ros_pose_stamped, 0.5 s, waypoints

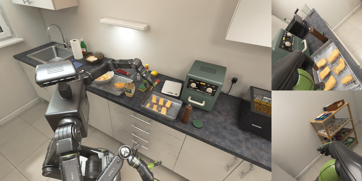R 487 -421 110, 90 -4 -43, -4 -100 0, 96, tips 15 -12 123, 21 106 124, 4 106 126, -13 107 121, -27 101 104. L 564 160 210, 11 15 -98, -82 57 -1, 20, tips 15 -22 125, 15 -71 125, 7 -44 74, -10 -41 66, -21 -39 60. Base. Camera 290 -697 911, 15 76 -63, 98 -18 1
right_pose: {position: {x: 0.4873, y: -0.4207, z: 0.1103}, orientation: {x: 0.845, y: -0.019, z: 0.534, w: 0.011}}
right_gripper: {position: 0.0960}
right_thumb: {thumb_x: 0.0153, thumb_y: -0.0124, thumb_z: 0.1230}
right_index: {index_x: 0.0209, index_y: 0.1062, index_z: 0.1240}
right_middle: {middle_x: 0.0039, middle_y: 0.1063, middle_z: 0.1255}
right_ring: {ring_x: -0.0126, ring_y: 0.1067, ring_z: 0.1215}
right_little: {little_x: -0.0273, little_y: 0.1012, little_z: 0.1039}
left_pose: {position: {x: 0.5640, y: 0.1597, z: 0.2097}, orientation: {x: -0.460, y: 0.883, z: 0.040, w: 0.084}}
left_gripper: {position: 0.0200}
left_thumb: {thumb_x: 0.0148, thumb_y: -0.0225, thumb_z: 0.1246}
left_index: {index_x: 0.0150, index_y: -0.0714, index_z: 0.1252}
left_middle: {middle_x: 0.0067, middle_y: -0.0436, middle_z: 0.0740}
left_ring: {ring_x: -0.0096, ring_y: -0.0405, ring_z: 0.0664}
left_little: {little_x: -0.0209, little_y: -0.0388, little_z: 0.0599}
base: {forward: 0.0000, left: 0.0000, turn_left: 0.000}

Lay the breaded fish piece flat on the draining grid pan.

right_pose: {position: {x: 0.4874, y: -0.4207, z: 0.1094}, orientation: {x: 0.845, y: -0.019, z: 0.534, w: 0.011}}
right_thumb: {thumb_x: 0.0151, thumb_y: -0.0130, thumb_z: 0.1232}
right_index: {index_x: 0.0209, index_y: 0.1064, index_z: 0.1241}
right_middle: {middle_x: 0.0038, middle_y: 0.1065, middle_z: 0.1255}
right_ring: {ring_x: -0.0125, ring_y: 0.1058, ring_z: 0.1215}
right_little: {little_x: -0.0282, little_y: 0.1043, little_z: 0.1020}
left_pose: {position: {x: 0.5671, y: 0.1649, z: 0.2395}, orientation: {x: -0.454, y: 0.888, z: 0.028, w: 0.064}}
left_gripper: {position: 0.0203}
left_thumb: {thumb_x: 0.0149, thumb_y: -0.0226, thumb_z: 0.1247}
left_index: {index_x: 0.0147, index_y: -0.0713, index_z: 0.1250}
left_middle: {middle_x: 0.0067, middle_y: -0.0435, middle_z: 0.0740}
left_ring: {ring_x: -0.0096, ring_y: -0.0405, ring_z: 0.0665}
left_little: {little_x: -0.0206, little_y: -0.0388, little_z: 0.0599}
